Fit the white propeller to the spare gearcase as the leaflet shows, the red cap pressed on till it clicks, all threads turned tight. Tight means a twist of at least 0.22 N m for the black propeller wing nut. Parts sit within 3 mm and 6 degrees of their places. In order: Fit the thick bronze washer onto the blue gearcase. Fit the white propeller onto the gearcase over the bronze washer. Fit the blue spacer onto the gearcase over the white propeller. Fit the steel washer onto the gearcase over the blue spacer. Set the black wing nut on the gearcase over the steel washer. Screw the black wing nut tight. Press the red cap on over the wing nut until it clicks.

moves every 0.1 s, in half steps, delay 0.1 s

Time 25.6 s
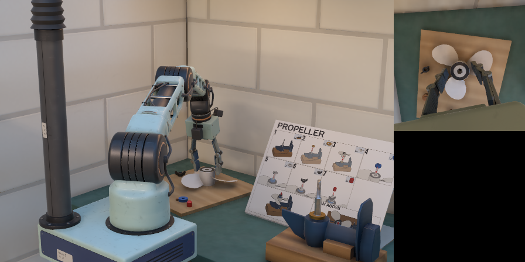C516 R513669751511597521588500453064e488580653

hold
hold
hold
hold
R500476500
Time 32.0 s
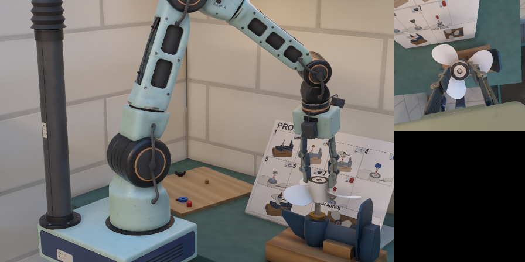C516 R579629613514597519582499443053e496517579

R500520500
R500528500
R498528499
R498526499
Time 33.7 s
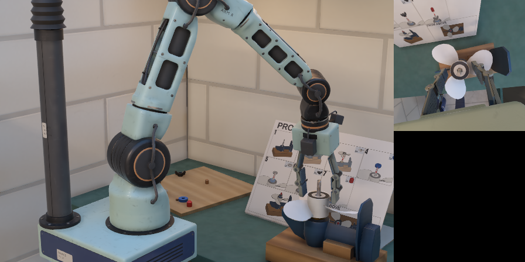C516 R579639613514597519582500443073e501519582

R499448502500500500470
R494422506499502502500
R488412516499504502500
R468432541497506501500
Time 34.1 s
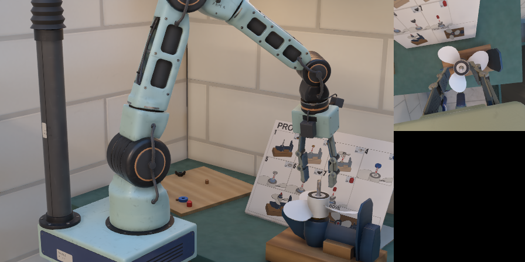C516 R578626614514597519582500442054e496517579

R444462565496508502500
R434496577495508504500
R433520579497508505500
R433536576498510503500
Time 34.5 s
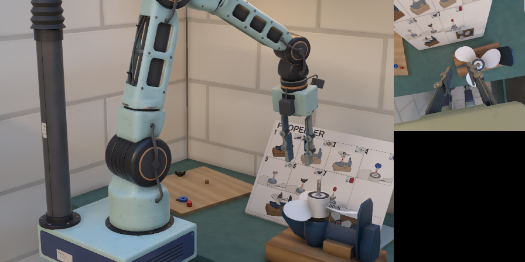C516 R566620628513598515578499438043e488515578

R433540576496510502500
R436540576495510504500
R437540574497512505500
R437540574497512505500
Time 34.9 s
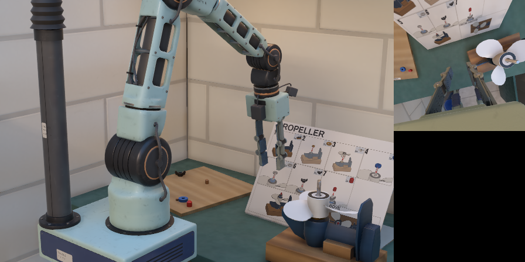C516 R551629645512599511573499431042e488516584

R434540574497512505500
R433542576497512505500e500518558
R436540576497512505500
R436540576497512505500
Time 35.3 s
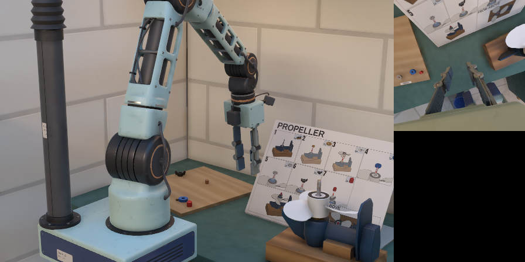C516 R537638661509599507566499425042e489519595

R436540576497512505500
R436540576500512504500
R434540577500512504500
R436540576498512503500
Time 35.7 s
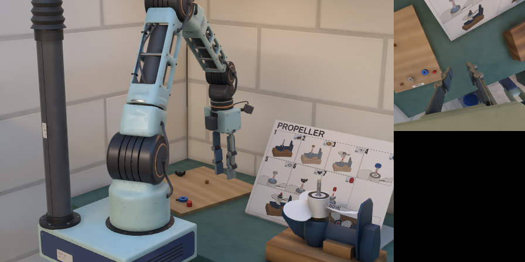C516 R522647678506600504558500419042e488525610

R436540576498510503500
R436542576500510504500
R437542574500510504500
R438544572500508504500
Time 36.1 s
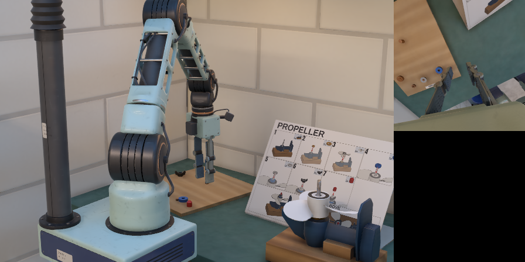C516 R508656695503600501551499414042e484535624

R441546570501506503500
R451546557501506503500
R462544543
R477536526
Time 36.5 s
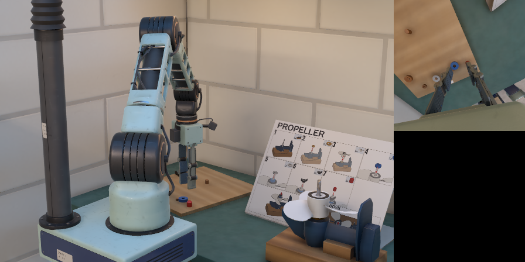C516 R496667709500600499547499412042e480547637

R490526513
R497514505
R499504502502500501500
hold
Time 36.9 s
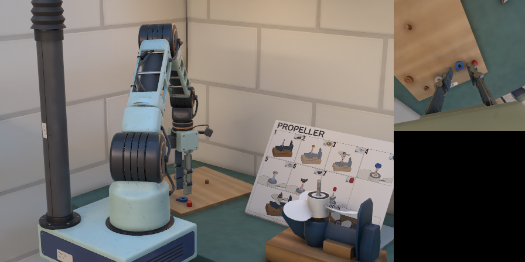C516 R493671712500600500547500412043e479552641

hold
hold
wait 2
R501518498500512500500
R501536498500522500500
